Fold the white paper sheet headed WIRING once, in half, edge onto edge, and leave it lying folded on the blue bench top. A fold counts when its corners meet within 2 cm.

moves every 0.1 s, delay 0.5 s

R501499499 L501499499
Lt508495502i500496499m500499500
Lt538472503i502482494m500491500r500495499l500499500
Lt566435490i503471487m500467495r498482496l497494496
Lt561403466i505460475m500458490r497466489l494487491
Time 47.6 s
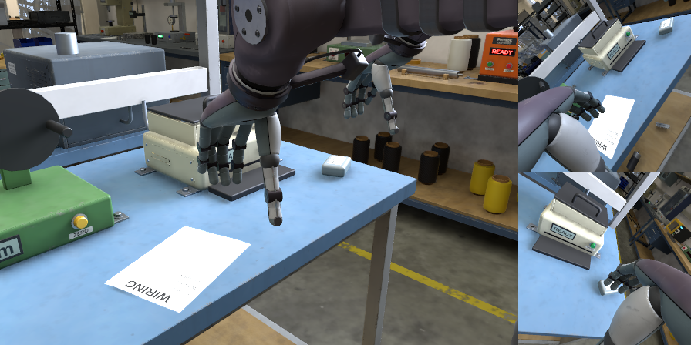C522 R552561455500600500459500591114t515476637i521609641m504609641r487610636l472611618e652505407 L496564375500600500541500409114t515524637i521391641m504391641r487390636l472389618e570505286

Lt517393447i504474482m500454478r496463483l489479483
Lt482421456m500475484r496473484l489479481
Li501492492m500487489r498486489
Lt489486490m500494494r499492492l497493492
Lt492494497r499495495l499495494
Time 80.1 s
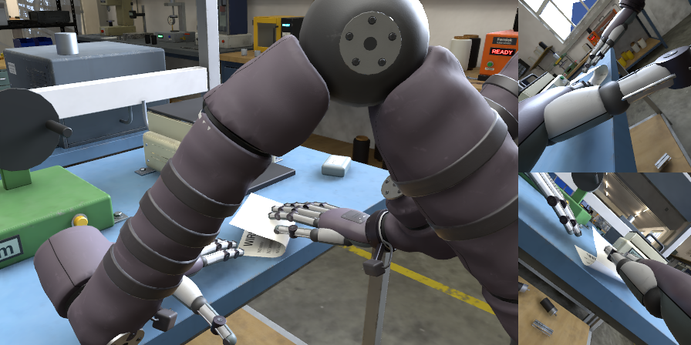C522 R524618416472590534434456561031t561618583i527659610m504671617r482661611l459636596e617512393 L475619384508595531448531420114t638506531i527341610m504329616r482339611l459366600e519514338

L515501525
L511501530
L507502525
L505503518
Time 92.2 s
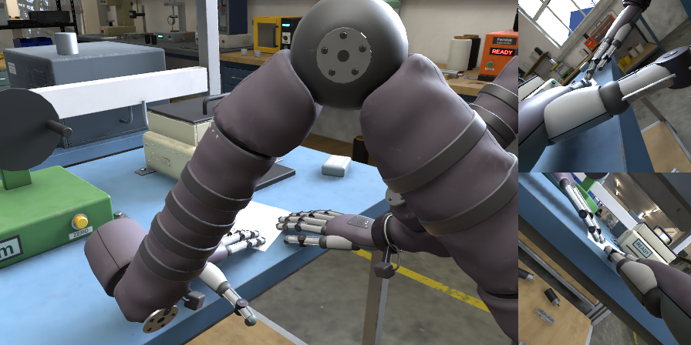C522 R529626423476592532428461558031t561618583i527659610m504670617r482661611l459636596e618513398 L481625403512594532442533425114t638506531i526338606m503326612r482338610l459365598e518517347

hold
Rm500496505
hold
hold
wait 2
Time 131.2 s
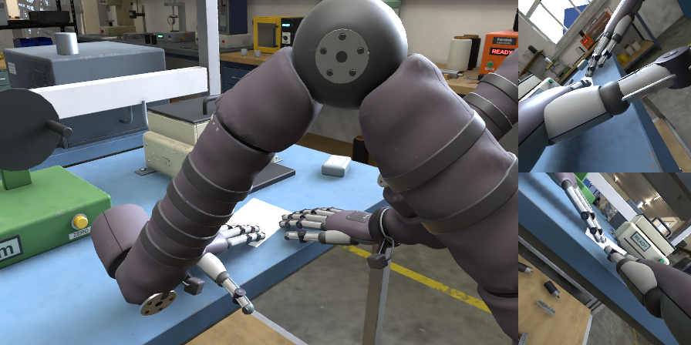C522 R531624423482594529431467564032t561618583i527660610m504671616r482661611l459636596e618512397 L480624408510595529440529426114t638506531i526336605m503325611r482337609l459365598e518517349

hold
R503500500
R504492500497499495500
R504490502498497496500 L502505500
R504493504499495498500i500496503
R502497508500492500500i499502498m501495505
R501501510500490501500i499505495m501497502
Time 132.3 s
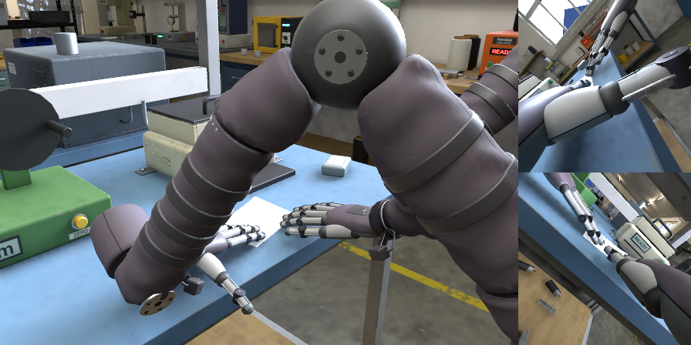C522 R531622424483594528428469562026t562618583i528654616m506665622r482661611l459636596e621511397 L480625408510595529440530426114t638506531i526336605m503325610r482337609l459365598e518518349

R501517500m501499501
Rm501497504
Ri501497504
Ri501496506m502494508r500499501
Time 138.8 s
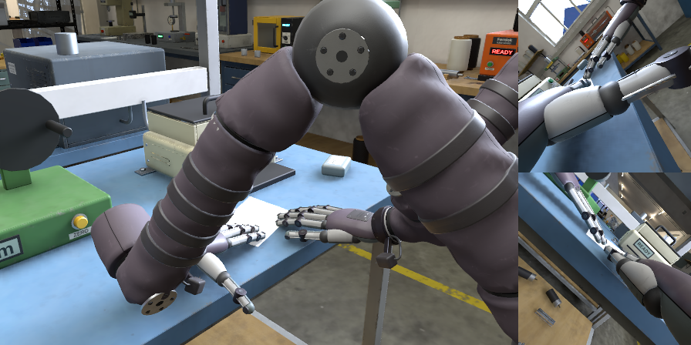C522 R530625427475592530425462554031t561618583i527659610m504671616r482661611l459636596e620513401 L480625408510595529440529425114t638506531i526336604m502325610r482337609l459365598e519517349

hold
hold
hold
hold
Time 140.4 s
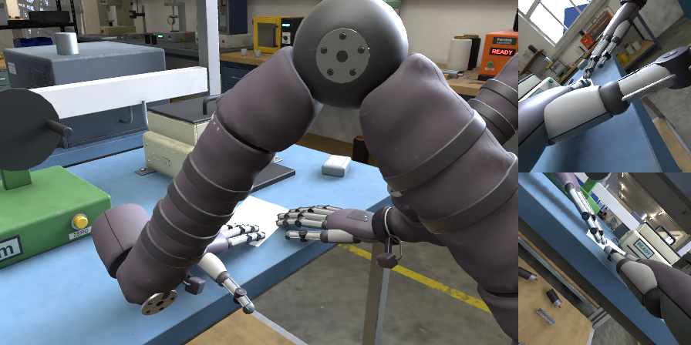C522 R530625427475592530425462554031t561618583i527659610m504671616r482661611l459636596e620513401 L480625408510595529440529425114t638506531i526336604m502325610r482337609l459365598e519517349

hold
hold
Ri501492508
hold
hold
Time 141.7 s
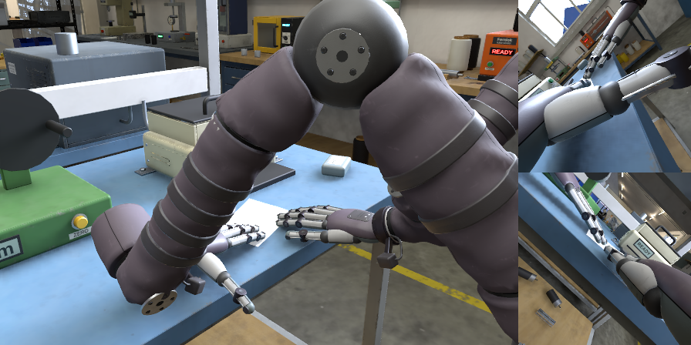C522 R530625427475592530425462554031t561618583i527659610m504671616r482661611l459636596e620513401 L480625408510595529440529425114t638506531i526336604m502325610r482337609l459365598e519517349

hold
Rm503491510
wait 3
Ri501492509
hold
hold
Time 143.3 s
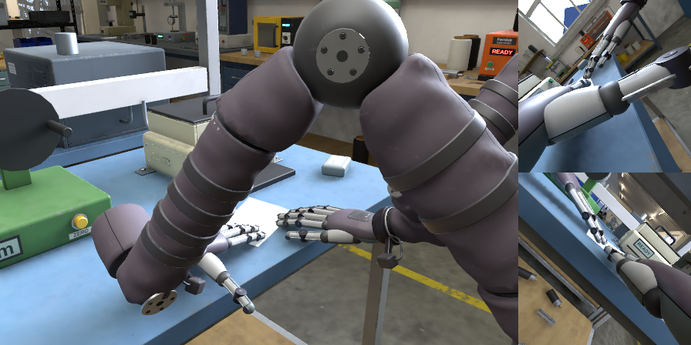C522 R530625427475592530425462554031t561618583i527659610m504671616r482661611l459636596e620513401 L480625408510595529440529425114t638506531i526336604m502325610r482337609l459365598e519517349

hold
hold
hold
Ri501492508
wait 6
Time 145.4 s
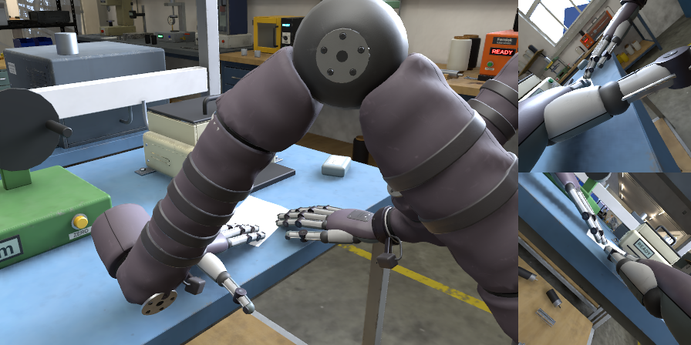C522 R530625427475592530425462554032t561618583i527659610m504671616r482661611l459636596e620513401 L480625408510595529440529425114t638506531i526336604m502325610r482337609l459365598e519517349

hold
hold
hold
hold
hold
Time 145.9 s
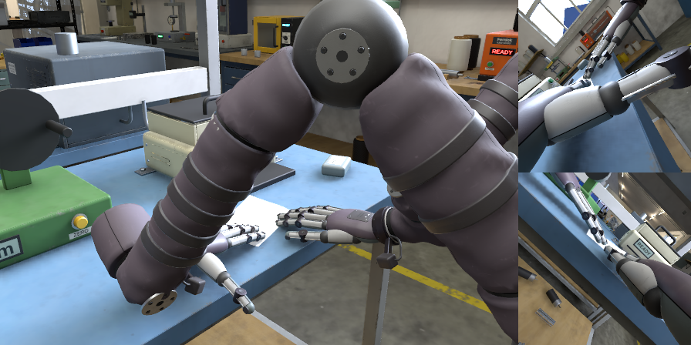C522 R530625427475592530425462554032t561618583i527659610m504671616r482661611l459636596e620513401 L480625408510595529440529425114t638506531i526336604m502325610r482337609l459365598e519517349

hold
Rm502490509
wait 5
Rm502491510
hold
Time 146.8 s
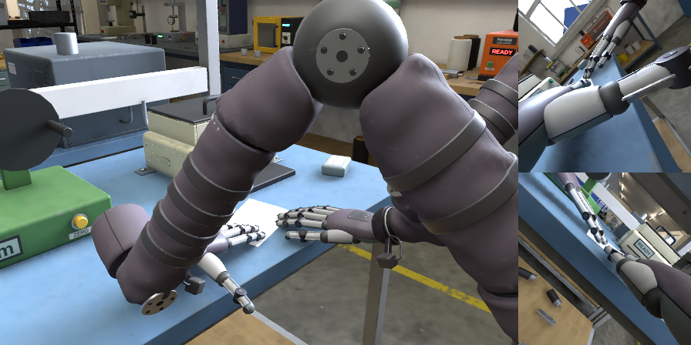C522 R530625427475592529425462554031t561618583i527659610m504670616r482661611l459636596e620513401 L480625408510595529440529425114t638506531i526336604m502325610r482337609l459365598e519517349

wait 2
Ri502492508m501491510
R503507499 L502503500
R503502499 L502499500
R503496499 L502494500497501502500
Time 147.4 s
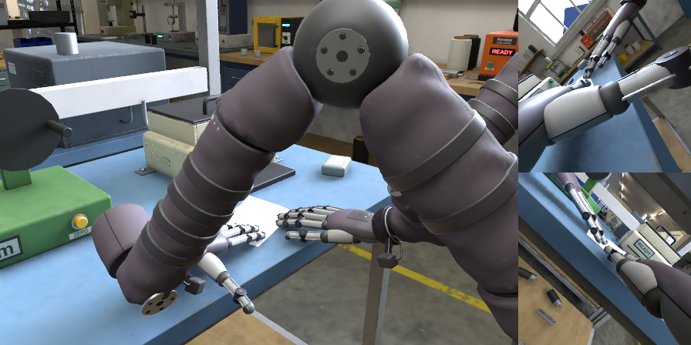C522 R530625427475592529425462554032t561618583i527660610m504671616r482661611l459636596e620513401 L480625408510595529440529425114t638506531i526336604m502325610r482337609l459365598e519517349

R503492500i502492508 L502489500
R503489500 L502486499498500501500
R503487499i501496504m500494506 L502485499499500501500
R502485499i500499502m500497503 L502484499501500500500
R501484500i499504497m500500499 L501484500
R501484500i498506494m499506494 L501485500501500499500
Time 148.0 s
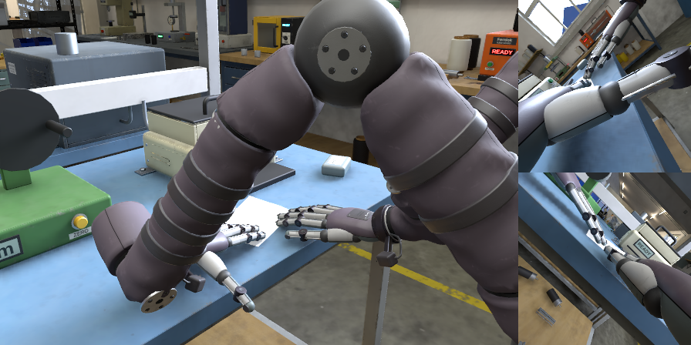C522 R530625427476593529425463554030t562618583i527658611m504669618r482661611l459636596e621512400 L480624408510595529440529425114t638506531i526337606m502326612r482338610l459365598e519517348

R501484500i499505494m499507492 L500486499501500499500
R501485499 L500487499502500499500
R501485499m500503497 L499487498
R504485497500501500500 L498488496501500499500
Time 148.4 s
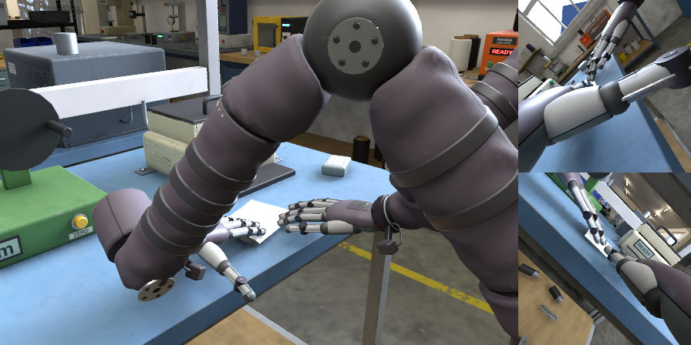C522 R531621427479594527423467555024t562618583i529653617m505663625r482661611l459636596e624510399 L480620408509596528440528425114t638506531i527341610m504329616r482339611l459365598e521515346

R510485494500502499500 L493489490
R517483488499503499500 L488490482
R525483483499504498500 L481490472
R527484481498504498500 L475490464
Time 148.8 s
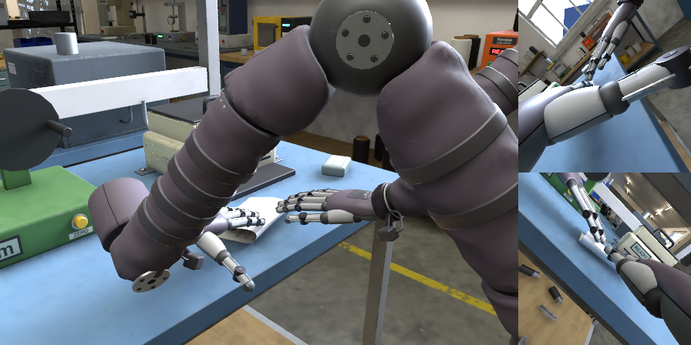C522 R531616427479594527423468555031t562618583i527659611m504669617r482661611l459636596e627508398 L480615408510595529440529425114t638506531i527341610m504329616r482339611l459365598e522513344

R520489485 L469491456
R511494492 L470493457
L479496470
L490498485
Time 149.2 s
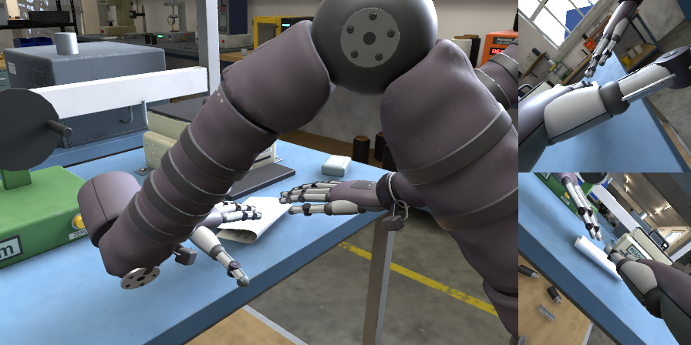C522 R533611425481594527424468556032t561618583i527659610m504671616r482661611l459636596e632505396 L478611405511595530441531426114t638506531i527341610m504329616r482339611l459365598e522513342

L498498495
hold
hold
hold
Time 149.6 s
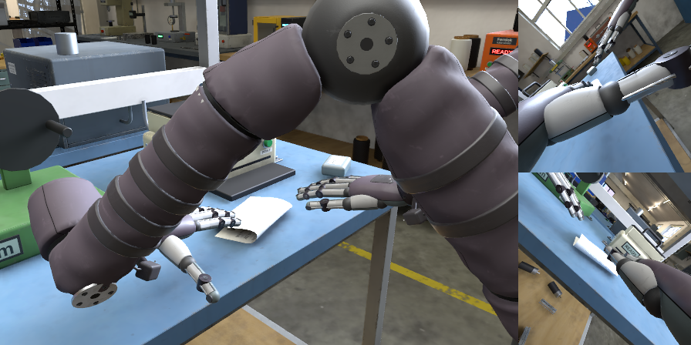C522 R540607420483595526425470559032t562618583i527659610m505671616r482661611l459636596e638502394 L469608392511595530441531426114t638506531i527341610m504329616r482339611l459365598e519515340

hold
R485495502498501497500 L509505498500493501500
R470491505495501494500 L517511496500485501500
R459488506493501492500 L524515496500480500500
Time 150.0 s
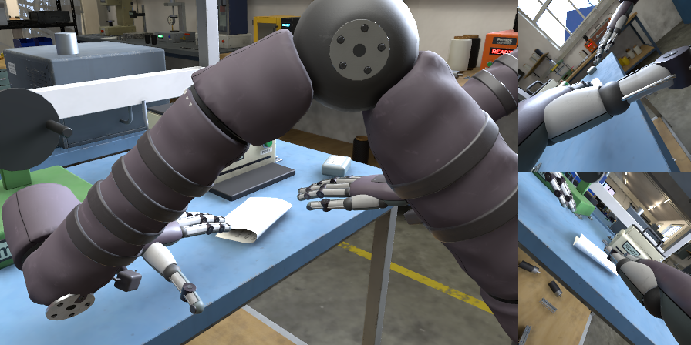C522 R540607420483595526425471560032t562618583i527659610m505671616r482661611l459636596e639502394 L466608389511595530440531426114t638506531i527341610m504329616r482339611l459365598e518516340

R458487505492501491500 L527517499500480500500
R460487504492502491500 L527517502500482500500
R463487502491502490500 L525517505500484500500
R466489499491502490500 L523516507500487500500
R468492498490502490500 L520515510500491500500
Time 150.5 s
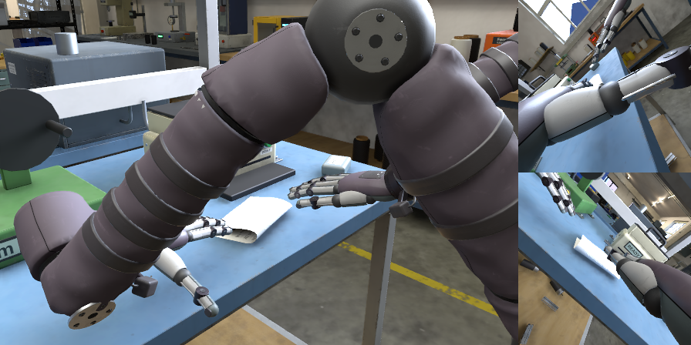C522 R534605421488596523425476561032t562618583i527659610m505671616r482661611l459636596e636503395 L468610388508595531448530420114t638506531i527341610m504329616r482339611l459365598e520514338

R471498496490503490500 L518513513500494500500
R475504495490503490500 L515510516
R483505496493502493500 L514506519500498500500
L512502520
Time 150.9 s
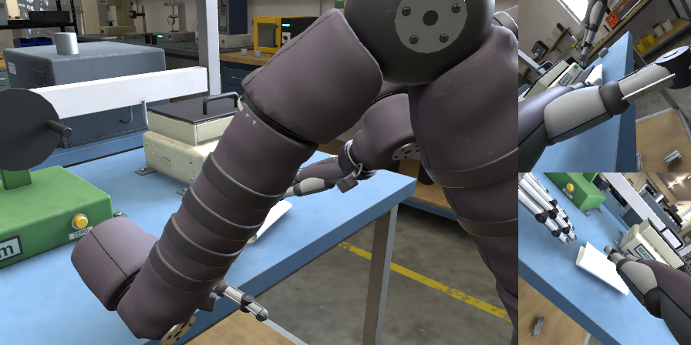C522 R521601422500599514424490565032t562618583i527659610m505671616r482661611l459636596e627510402 L476616389502595532466531411114t638506531i527341610m504329616r482339611l459365598e527508331

L510501516
R501499499 L507502511
L504508505
R501501499 L502511502e495504514
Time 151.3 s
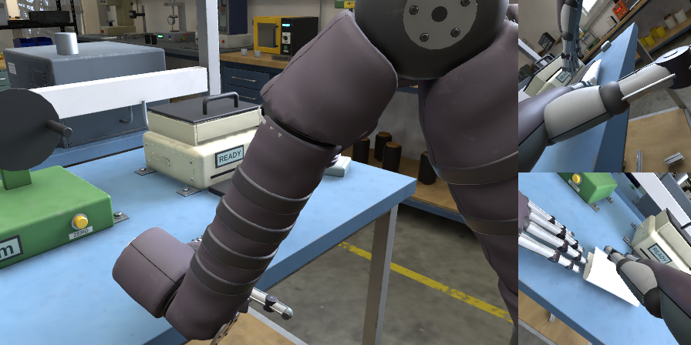C522 R512601420512599503426507567032t562618583i527659610m505671616r482661611l459636596e616519406 L481621394500595532472531409114t638506531i527341610m504329616r482339611l459365598e528507330

R501506499 L501510500
R502511500
R502514500
R503514499
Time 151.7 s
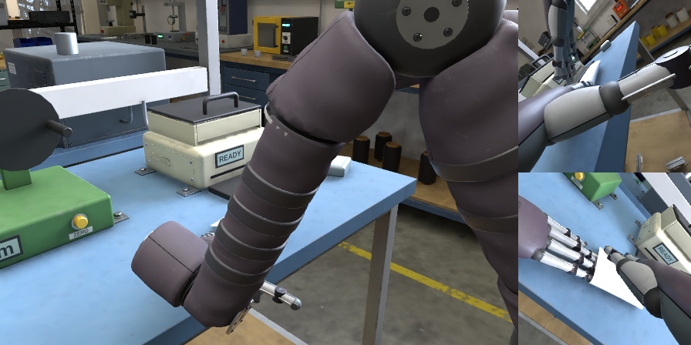C522 R511602420514599501427510567032t562618583i527659610m505671616r482661611l459636596e612522407 L484622399499595532473530409114t638506531i527341610m504329616r482339611l459365598e529507332

R504513498500500500500
R505511497 L502501499498500501500
R506507497
R506504496
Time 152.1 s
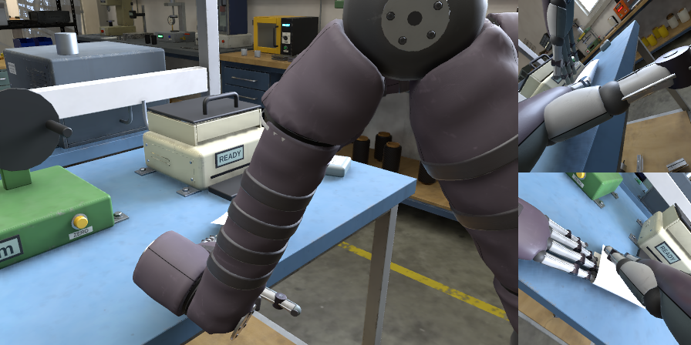C522 R511604419514599501427510567032t562618583i527659610m505671616r482661611l459636596e612522407 L484624399500594533473532409114t638506531i527338607m504327613r482339611l459365598e527508335

R507501495 L501501500
R508500494
R509499494
R510500494e504493495
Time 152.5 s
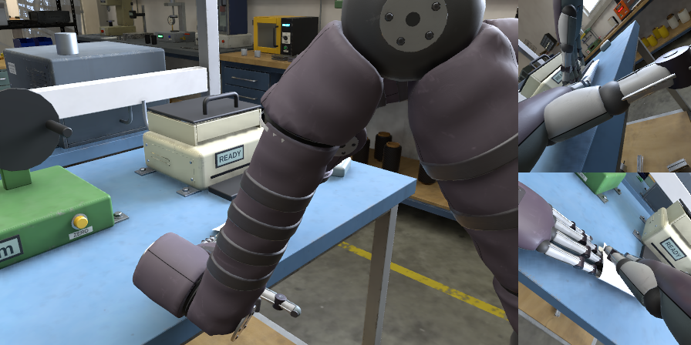C522 R512609419514599501427510567032t562618583i527659610m505671616r482661611l459636596e611523407 L484625399500594534473532409114t638506531i527338607m504327613r482339611l459365598e527508335

R510499494
R510499493
R508499495
hold
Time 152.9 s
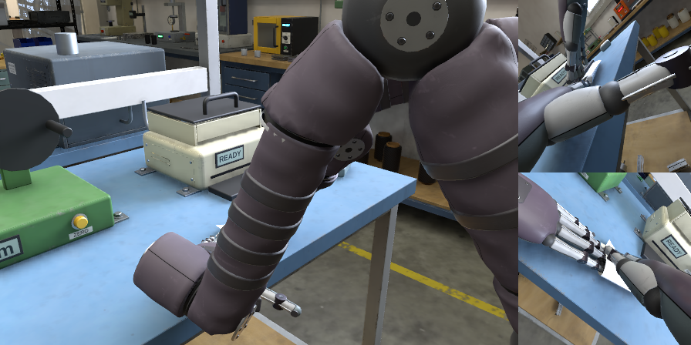C522 R514609417514599501427510567032t562618583i527659610m505671616r482661611l459636596e613522407 L484625399500594534473532409114t638506531i527338607m504327613r482339611l459365598e527508335

hold
hold
R501499499
hold
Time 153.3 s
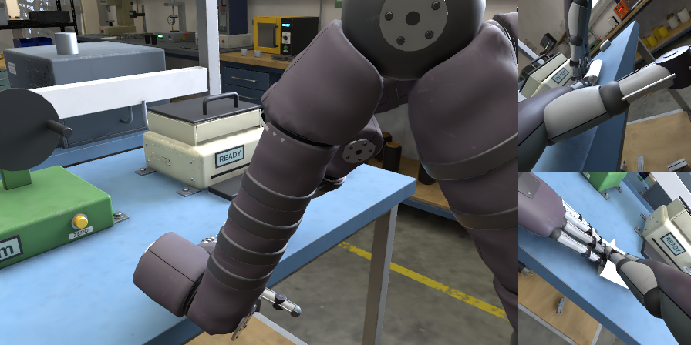C522 R517610415514599501427510567032t562618583i527659610m505671616r482661611l459636596e614519406 L484625399500594534473532409114t638506531i527338607m504327613r482339611l459365598e527508335

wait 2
R499498501
R497496503
R496493503
R497490503
R499487502501500501500
R500485502502500502500
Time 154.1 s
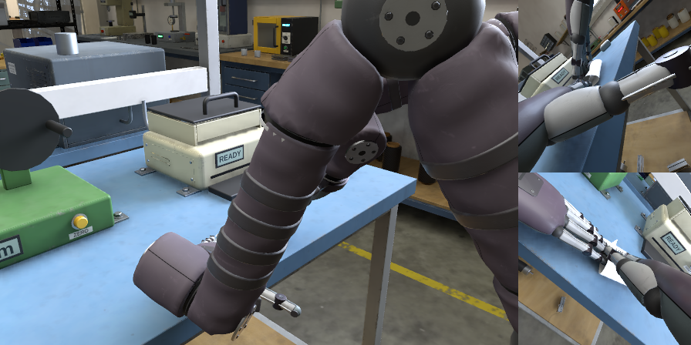C522 R517610415514599501427510567032t562618583i527659610m505671616r482661611l459636596e615519406 L484625399500594534473532409114t638506531i527338607m504327613r482339611l459365598e527508335

R501483501503500503500
R503483501503500504500
R511484502504499504500
R520486505505499505500
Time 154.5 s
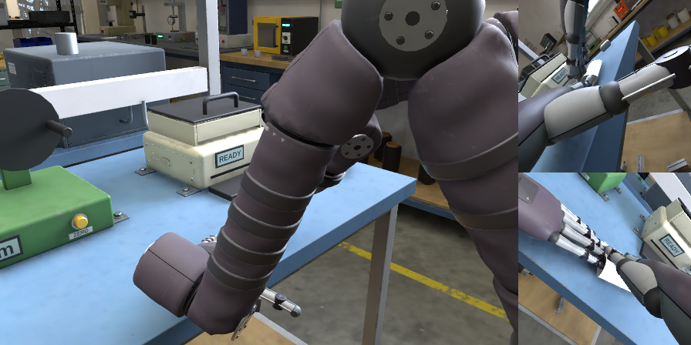C522 R516608416514599501427510567032t562618583i527659610m505671616r482661611l459636596e615519406 L484625399500594534473532409114t638506531i527338607m504327613r482339611l459365598e527508335

R532487509505498506500
R538488511505497506500
R531492509
R518496505502499502500
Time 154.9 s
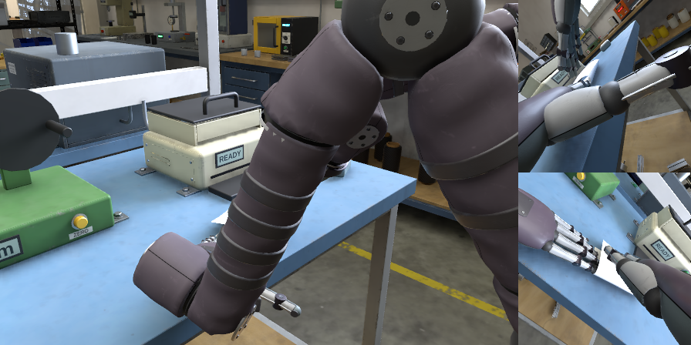C522 R516602417511599504426505568032t562618583i527659610m505671616r482661611l459636596e617517405 L484625399500594534473532409114t638506531i527338607m504327613r482339611l459365598e527508335

R507498501
hold
hold
hold
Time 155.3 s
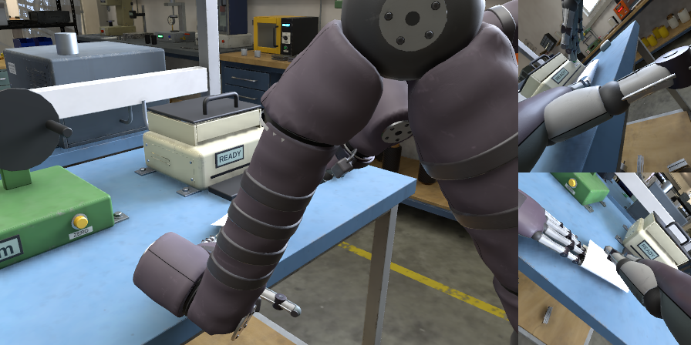C522 R525598420504599510425497566032t562618583i527659610m505671616r482661611l459636596e627511404 L484625399500594534473532409114t638506531i527338607m504327613r482339611l459365598e527508335

R481500499497501497500
R462502498494502493500
R452506498492502491500
R456508497493502492500e451533505
R470511498495501495500e464526501
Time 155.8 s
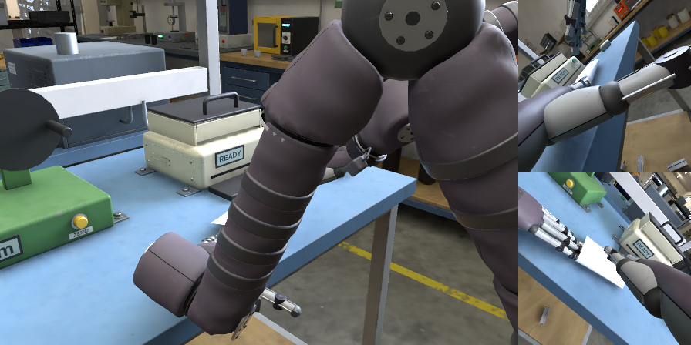C522 R528598421503599511424495565032t562618583i527659610m505671616r482661611l459636596e631509404 L484625399500594534473532409114t638506531i527338607m504327613r482339611l459365598e527508335

R483515498 L502501499
R493518500499501499500
R499519499
R503517498
